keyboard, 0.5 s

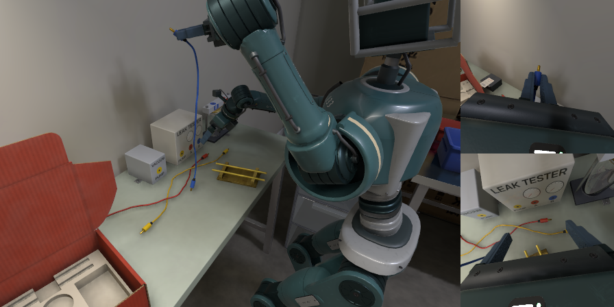R -48 533 958, -48 83 28, 50 -1 87, 110. L -117 150 784, -96 25 12, 13 0 99, 13. Base. Camera 671, 2 54 84, 100 -3 0

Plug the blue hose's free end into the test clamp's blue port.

L> a3 f39 s39 q7 l9 x12
